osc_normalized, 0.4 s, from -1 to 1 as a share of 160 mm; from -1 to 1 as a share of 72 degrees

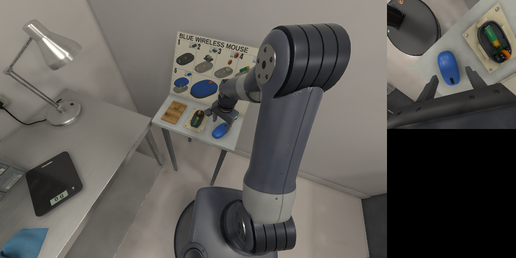R 460 114 905, 0 0 -100, 58 82 0, 69. Base. Camera 10 166 1533, 53 10 -84, 18 -98 0

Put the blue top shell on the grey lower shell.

[-0.008, -0.037, -0.018, -0.004, -0.001, -0.014, -0.25, 0.000, 0.000, 0.000]
